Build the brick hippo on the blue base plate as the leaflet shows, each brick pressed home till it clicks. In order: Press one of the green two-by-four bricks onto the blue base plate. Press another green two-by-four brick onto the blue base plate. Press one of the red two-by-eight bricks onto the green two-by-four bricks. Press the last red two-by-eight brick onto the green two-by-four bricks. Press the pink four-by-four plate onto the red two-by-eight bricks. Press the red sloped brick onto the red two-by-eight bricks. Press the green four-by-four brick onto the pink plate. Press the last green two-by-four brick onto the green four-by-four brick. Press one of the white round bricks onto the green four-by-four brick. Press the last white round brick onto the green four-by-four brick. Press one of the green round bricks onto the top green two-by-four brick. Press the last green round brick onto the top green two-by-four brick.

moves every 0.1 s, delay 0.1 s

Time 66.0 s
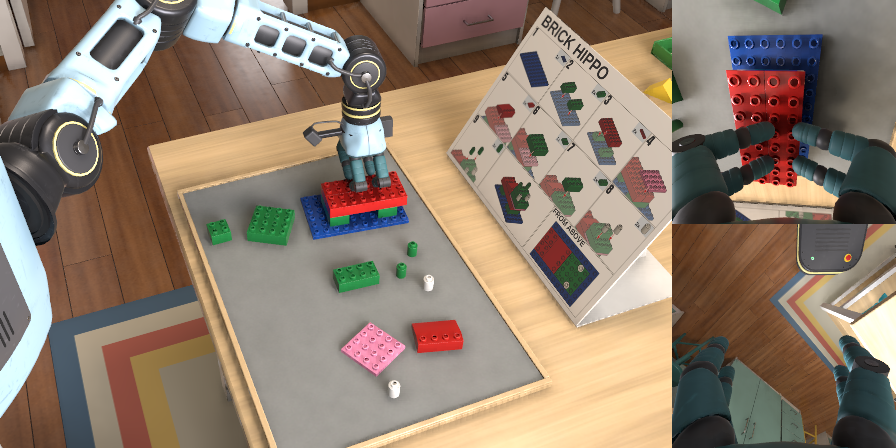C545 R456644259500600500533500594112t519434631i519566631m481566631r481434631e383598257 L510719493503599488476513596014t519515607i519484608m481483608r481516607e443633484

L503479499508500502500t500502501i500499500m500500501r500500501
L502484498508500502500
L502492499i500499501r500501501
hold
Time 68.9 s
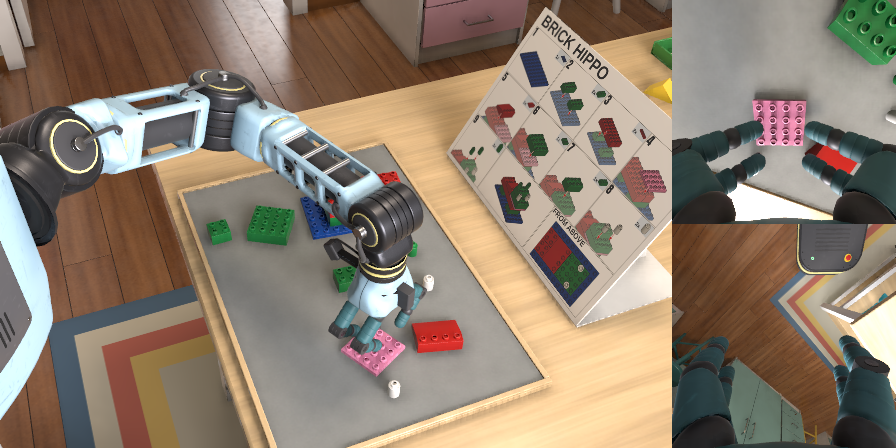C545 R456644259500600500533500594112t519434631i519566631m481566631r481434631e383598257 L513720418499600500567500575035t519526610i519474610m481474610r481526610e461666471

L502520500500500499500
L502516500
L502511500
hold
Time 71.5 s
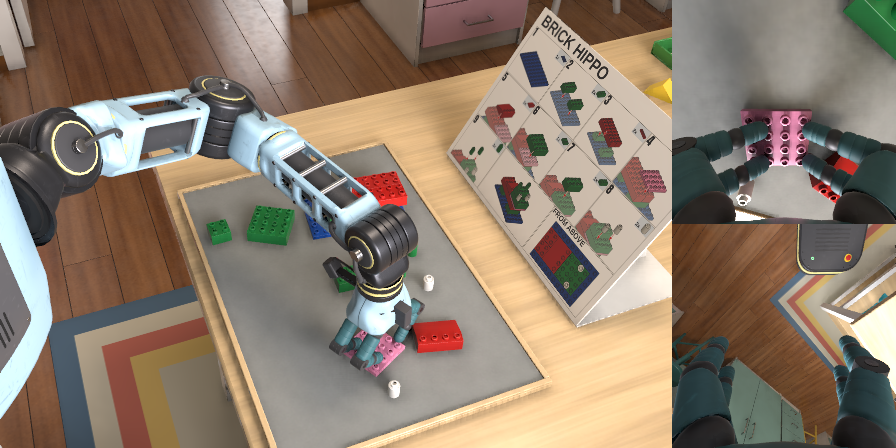C545 R456644259500600500533500594112t519434631i519566631m481566631r481434631e383598257 L513728418502600502567497574028t519523609i519479608m481478608r481526610e461668470

Lr500497499
L502504500i500501500m500501501r500500501
Lr500500501
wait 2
L502504501499500502500
L502504501497500503500
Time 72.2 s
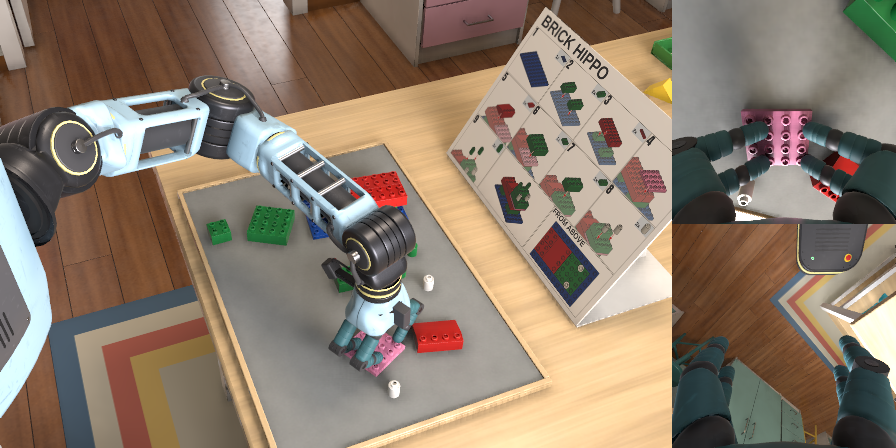C545 R456644259500600500533500594112t519434631i519566631m481566631r481434631e383598257 L513728418503600502567496574028t519524609i519479608m481479608r481524609e461668470

hold
Lm500501500
Lt500499500i500503499m500502499
hold
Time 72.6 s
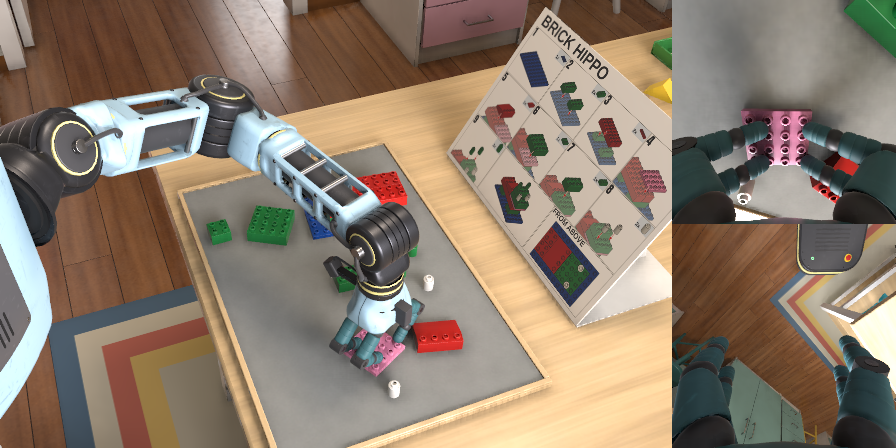C545 R456644259500600500533500594112t519434631i519566631m481566631r481434631e383598257 L513728418501600500567500574028t519523608i519479609m481479608r481524609e461668471

hold
Lt500498499i500505498m500505498r500498500
Lt500497499i500506497m500506498r500497500
hold
L502503500500500501500
L502501500m500506497
L502499500i500506497
L502495500
L502493500
Li500504498m500503498r500497499
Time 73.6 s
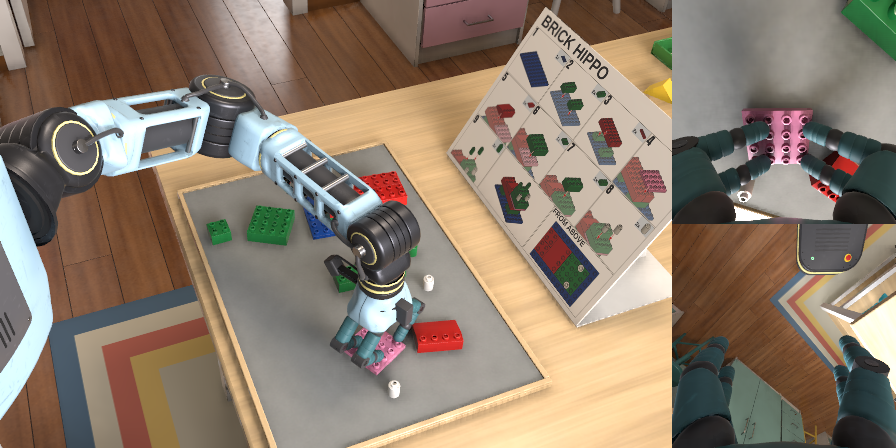C545 R456644259500600500533500594112t519434631i519566631m481566631r481434631e383598257 L514727419500600500567500574027t519524609i519480609m481480608r481524610e461668471

L502498500t500497498
hold
hold
hold
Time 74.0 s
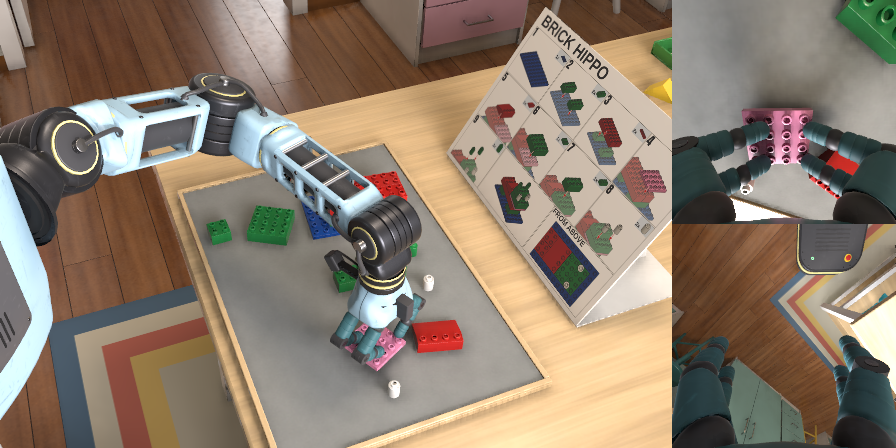C545 R456644259500600500533500594112t519434631i519566631m481566631r481434631e383598257 L514725419500600500567500574027t519524609i519480608m481480608r481525610e461667471

hold
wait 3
L501485505t500498499i500503499r500498499
L499470513500502500500
L496465530500506500500i500502499m500502499
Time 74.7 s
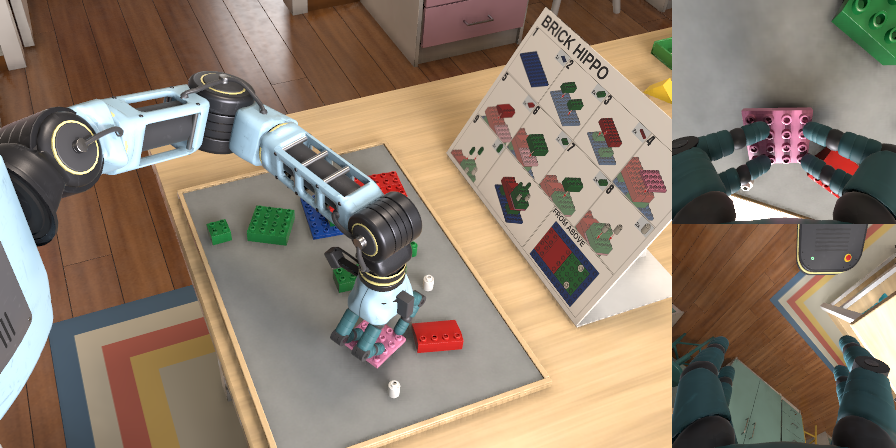C545 R456644259500600500533500594112t519434631i519566631m481566631r481434631e383598257 L514722420500600500567500574027t519524609i519480608m481480608r481525610e461667471

L492474547500511500500
L489484560500515499500i500502499
L488491565500518499500m500503499
L488494567501520499500e461418512
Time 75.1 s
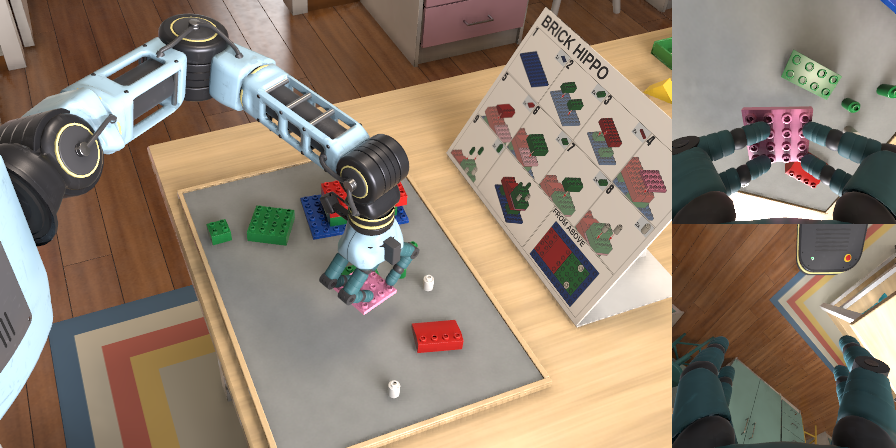C545 R456644259500600500533500594112t519434631i519566631m481566631r481434631e383598257 L510714437501600500576499564026t519523609i519481608m481480608r481524610e454650480

L489495567501521499500t500498500m500502500r500497499
L489496567501520498500i500502500r500497498
L502502497500499500500t500497501i500503501m500503502r500495500
Lt500496501i500504502
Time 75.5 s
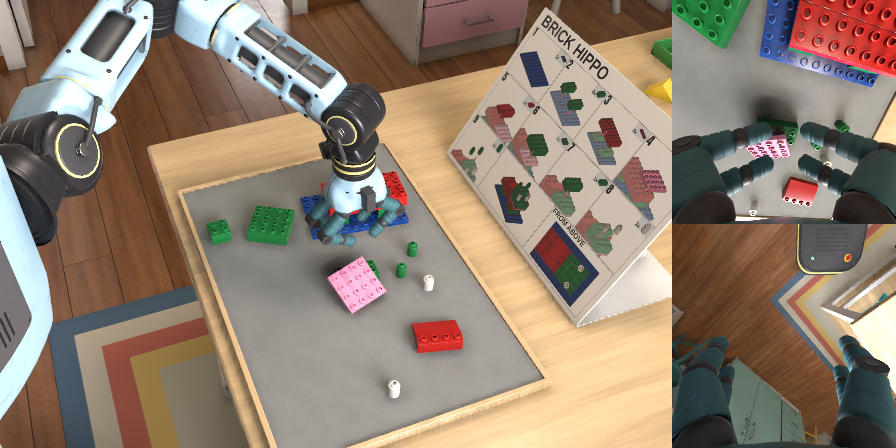C545 R456644259500600500533500594112t519434631i519566631m481566631r481434631e383598257 L506712458503600499589497546021t519521608i519483608m481483608r481521608e442627483

L508504467t500496501i500504501m500504501r500496501
Lt500495500i500504500m500505500r500496500
Lt500495500i500505500m500505500r500495500
Lt500495500i500505500m500505500r500495500
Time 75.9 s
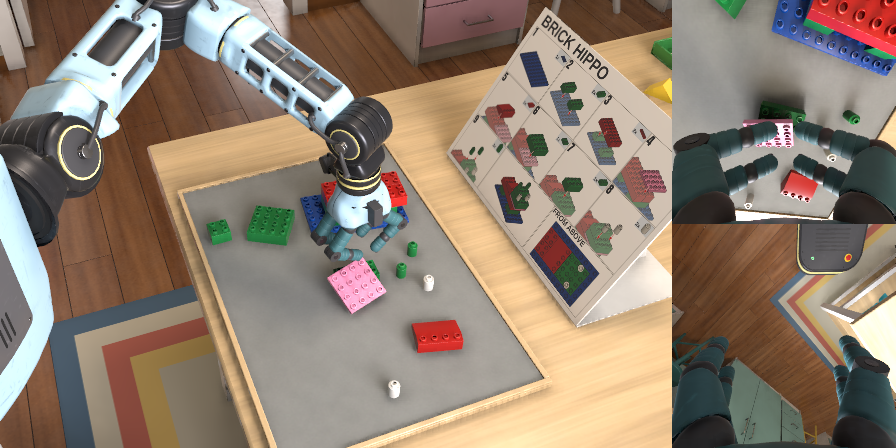C545 R456644259500600500533500594112t519434631i519566631m481566631r481434631e384598257 L507713450502600500585498552012t519516609i519487609m481487609r481516609e445632483

Lt500495500i500505500m500505500r500495500
Lt500495500i500505500m500505500r500495500
Lt500495500i500505500m500505500r500495500
Lt500495500r500496500
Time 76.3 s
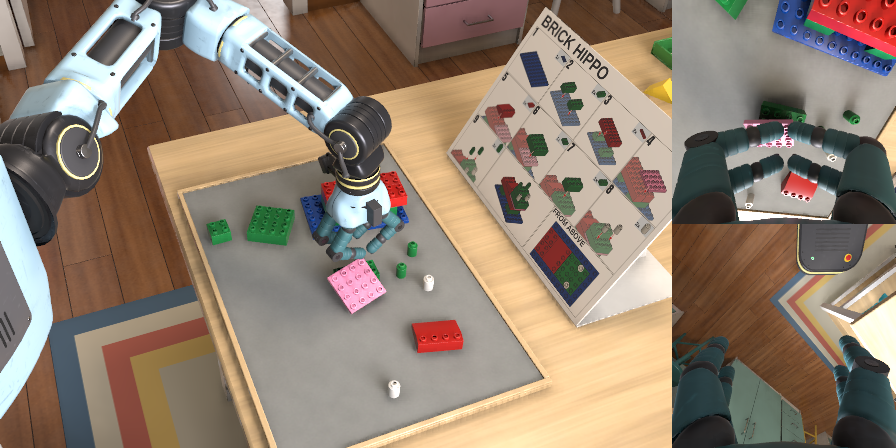C545 R456644259500600500533500594112t519434631i519566631m481566631r481434631e383598257 L507713450502600500585498552001t519510609i519493609m481493609r481511609e445632483

Lt500500505i500499505m500499505r500500505
Lt500515516i500483517m500483517r500515517
Lt500538522i500460523m500460523r500538523
Lt500548517i500448518m500448518r500547518
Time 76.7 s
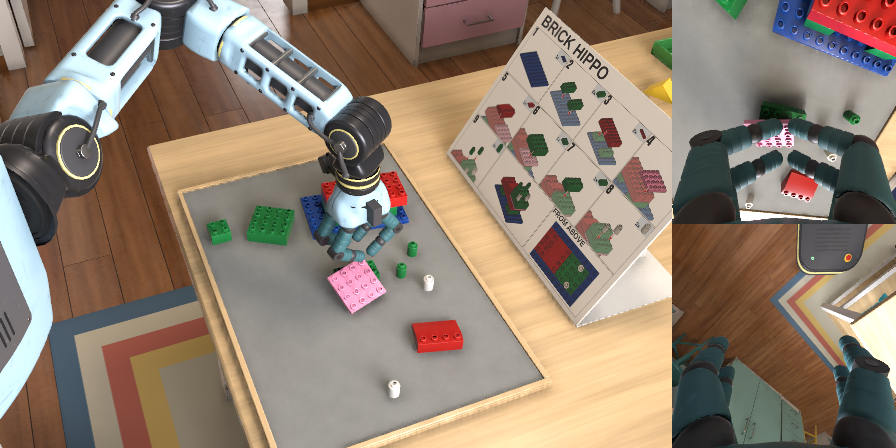C545 R456644259500600500533500594112t519434631i519566631m481566631r481434631e383598257 L507712450502600500585498552012t519516620i519487619m481487619r481515619e445632483

Lt500541506i500454507m500453507r500543507
Li500471499m500471499
Lt500511498r500515498
Lt500505499
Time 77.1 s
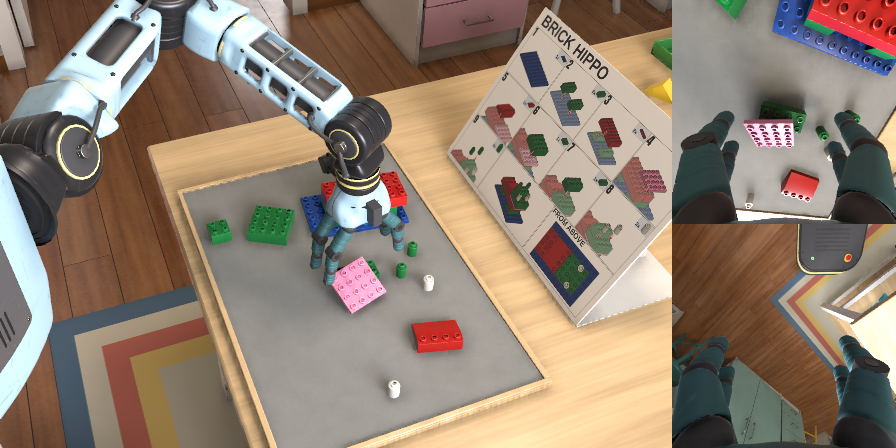C545 R456644259500600500533500594112t519434631i519566631m481566631r481434631e383598257 L507713450502600500585498552108t519562632i519437632m481437632r481561632e445632483

Lt500501499i500500499m500501499r500500499
L502502496504500502500t500489500i500511500m500511500r500489500
L502504492509499504500t500488500i500511500m500512500r500488500
L503506487514498506500t500489500i500511500m500511500r500489500
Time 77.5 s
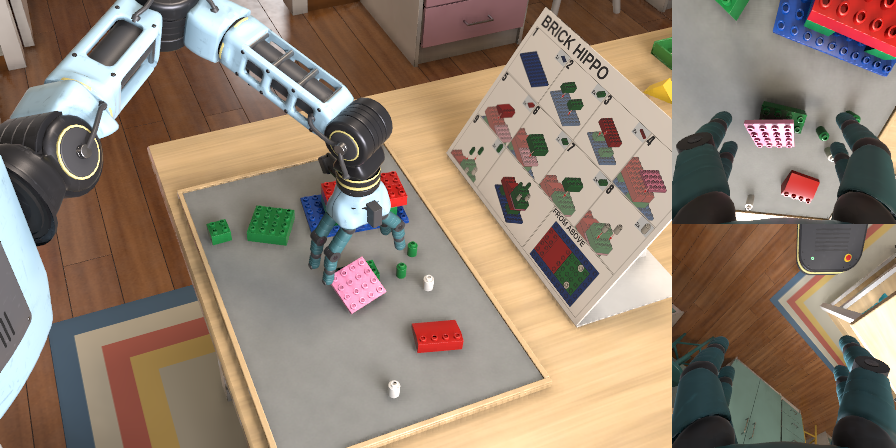C545 R456644259500600500533500594112t519434631i519566631m481566631r481434631e383598257 L507713450501600502585498552102t519559632i519440632m481441631r481560632e446632483

L504508484518497508500t500489499i500510499m500511499r500489499
L504509483520496509500t500496500i500510500m500504500r500491500
L504509482522495509500t500495500i500503500m500504500r500496500e526561478
L503508483521495508500t500497500i500504500m500504500r500497500e525545475
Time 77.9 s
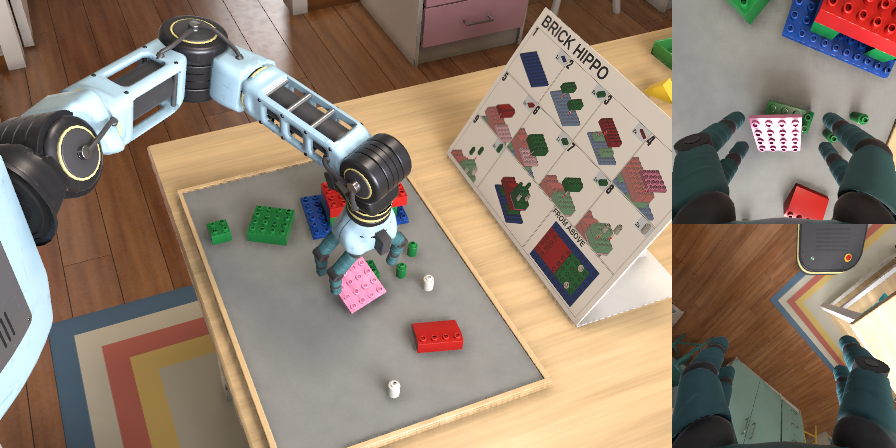C545 R456644259500600500533500594112t519434631i519566631m481566631r481434631e383598257 L507715446491597522584495555080t519548631i519452631m481451631r481547631e453651480

L502506484519496507500t500494500i500506500m500509500r500493500e523527477
L502504489513498505500t500499500i500500499m500501500r500499500e515511485
L502503494i500501500m500501500r500499500
L502502497503500501500t500501500m500498500r500502500
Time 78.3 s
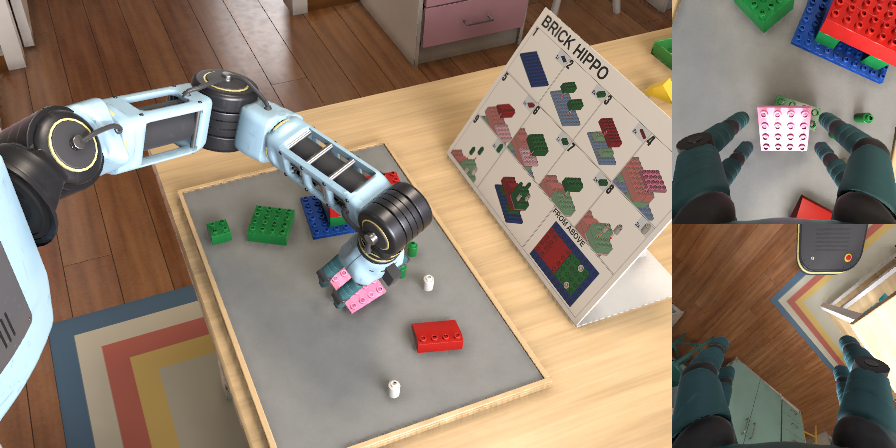C545 R456644259500600500533500594112t519434631i519566631m481566631r481434631e383598257 L507716441483590540582490557073t519544631i519455631m481456631r481544631e462665471

Lr500501500
hold
L502502500
L501505502499500500500
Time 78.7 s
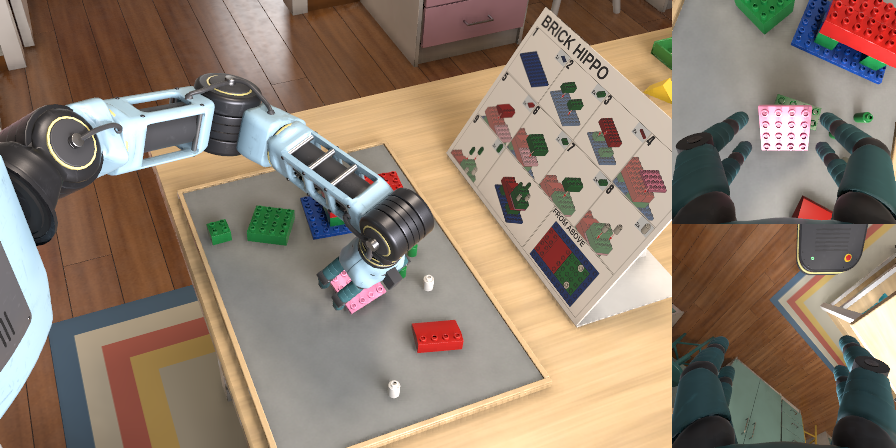C545 R456644259500600500533500594112t519434631i519566631m481566631r481434631e383598257 L507716441482589542582489557073t519545631i519455631m481455631r481545631e464666469

L500509504498500499500
L500512505
L500512505
L500510504
